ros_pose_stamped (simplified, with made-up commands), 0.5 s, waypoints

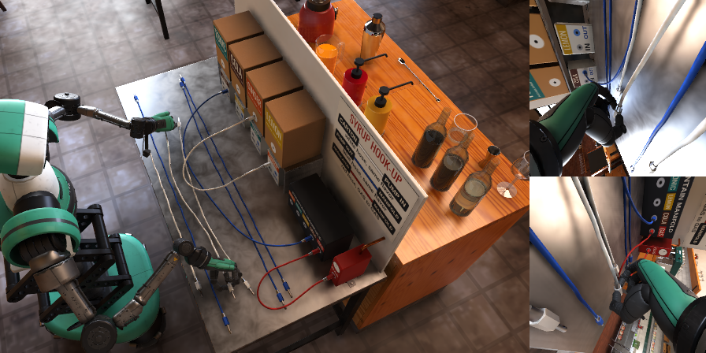R 502 -450 837, -4 -75 -67, 99 7 -14, 2, tips 18 35 106, 18 60 108, 7 45 62, -10 43 56, -22 42 51. L 503 320 835, 1 74 -67, -98 14 14, 2, tips 19 -35 106, 19 -60 107, 7 -44 64, -10 -41 57, -21 -40 52. Base. Camera 419 -923 2192, 22 51 -83, 91 -40 0
right_pose: {position: {x: 0.5018, y: -0.4497, z: 0.8375}, orientation: {x: 0.602, y: 0.685, z: -0.322, w: 0.253}}
right_gripper: {position: 0.0022}
right_thumb: {thumb_x: 0.0183, thumb_y: 0.0353, thumb_z: 0.1063}
right_index: {index_x: 0.0181, index_y: 0.0599, index_z: 0.1075}
right_middle: {middle_x: 0.0068, middle_y: 0.0450, middle_z: 0.0625}
right_ring: {ring_x: -0.0099, ring_y: 0.0431, ring_z: 0.0557}
right_little: {little_x: -0.0220, little_y: 0.0420, little_z: 0.0507}
left_pose: {position: {x: 0.5034, y: 0.3196, z: 0.8354}, orientation: {x: -0.576, y: 0.710, z: 0.310, w: 0.262}}
left_gripper: {position: 0.0020}
left_thumb: {thumb_x: 0.0191, thumb_y: -0.0351, thumb_z: 0.1064}
left_index: {index_x: 0.0186, index_y: -0.0597, index_z: 0.1073}
left_middle: {middle_x: 0.0066, middle_y: -0.0444, middle_z: 0.0637}
left_ring: {ring_x: -0.0095, ring_y: -0.0413, ring_z: 0.0568}
left_little: {little_x: -0.0212, little_y: -0.0404, little_z: 0.0519}
base: {forward: 0.0000, left: 0.0000, turn_left: 0.000}

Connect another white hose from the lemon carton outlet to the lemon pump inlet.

right_pose: {position: {x: 0.5012, y: -0.4274, z: 0.9370}, orientation: {x: 0.536, y: 0.716, z: -0.297, w: 0.333}}
right_gripper: {position: 0.0000}
right_thumb: {thumb_x: 0.0183, thumb_y: 0.0443, thumb_z: 0.0993}
right_index: {index_x: 0.0201, index_y: 0.0509, index_z: 0.1035}
right_middle: {middle_x: 0.0068, middle_y: 0.0457, middle_z: 0.0622}
right_ring: {ring_x: -0.0099, ring_y: 0.0439, ring_z: 0.0549}
right_little: {little_x: -0.0222, little_y: 0.0420, little_z: 0.0510}
left_pose: {position: {x: 0.5041, y: 0.2969, z: 0.9353}, orientation: {x: -0.519, y: 0.731, z: 0.286, w: 0.339}}
left_gripper: {position: 0.0000}
left_thumb: {thumb_x: 0.0181, thumb_y: -0.0431, thumb_z: 0.1014}
left_index: {index_x: 0.0196, index_y: -0.0507, index_z: 0.1033}
left_middle: {middle_x: 0.0066, middle_y: -0.0446, middle_z: 0.0624}
left_ring: {ring_x: -0.0101, ring_y: -0.0439, ring_z: 0.0555}
left_little: {little_x: -0.0211, little_y: -0.0412, little_z: 0.0501}
